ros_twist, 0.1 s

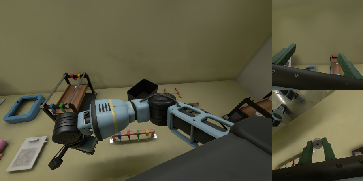R 374 115 123, 0 1 -100, 54 84 0, 26. L 405 402 618, 99 -12 -7, -14 -92 -37, 110. Base. Head -20 44. Camera 158 -28 639, 68 -25 -70, -34 -94 0

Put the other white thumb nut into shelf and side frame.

right_twist: {linear: {x: 0.000, y: 0.000, z: 0.000}, angular: {x: 0.00, y: 0.00, z: 0.00}}
right_gripper: {position: 0.000}
left_twist: {linear: {x: 0.000, y: 0.000, z: 0.000}, angular: {x: 0.00, y: 0.00, z: 0.00}}
left_gripper: {position: 0.110}
cmd_vel: {linear: {x: -0.034, y: -0.165}, angular: {z: -0.23}}
head: {pan: 0.00, tilt: 0.00}
